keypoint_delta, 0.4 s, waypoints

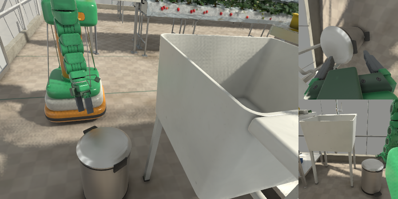R -247 560 697, 25 89 -38, -63 45 64, 94. Camera 1028, 6 56 83, 99 -11 0

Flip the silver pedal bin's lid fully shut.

R500496499502501498495503504
